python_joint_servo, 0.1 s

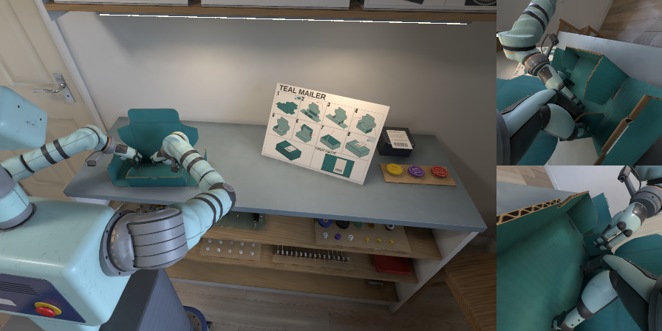R joints 53 23 -45 78 78 -67 -30, 551 -4 12, 35 -2 -94, 5 100 -1, 81, tips 14 -9 102, 18 91 103, 4 89 105. L joints 48 44 -44 96 85 -64 -25, 527 109 42, 35 3 -94, -13 99 -1, 0, tips 11 -32 104, 18 -43 105, 4 -43 105. Torso joints 279. Base. Camera -208 -455 820, 70 10 -71, 13 -99 -1
right.servo_j([0.931, 0.404, -0.780, 1.354, 1.368, -1.165, -0.516])
right.gripper.move(0.081)
right.move_thumb(0.014, -0.009, 0.102)
right.move_index(0.018, 0.091, 0.103)
right.move_middle(0.004, 0.089, 0.105)
left.servo_j([0.835, 0.765, -0.774, 1.677, 1.488, -1.118, -0.435])
left.gripper.move(0.000)
left.move_thumb(0.011, -0.032, 0.104)
left.move_index(0.018, -0.043, 0.105)
left.move_middle(0.004, -0.043, 0.105)
torso.move(0.279)
base.move(0.000, 0.000, 0.000)

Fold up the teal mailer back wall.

right.servo_j([0.925, 0.392, -0.777, 1.317, 1.381, -1.142, -0.568])
right.move_thumb(0.013, -0.005, 0.103)
right.move_index(0.021, 0.096, 0.100)
right.move_middle(0.004, 0.090, 0.106)
left.servo_j([0.823, 0.763, -0.778, 1.689, 1.445, -1.105, -0.434])
left.move_thumb(0.021, -0.068, 0.081)
left.move_index(0.016, -0.023, 0.094)
left.move_middle(0.005, -0.028, 0.096)
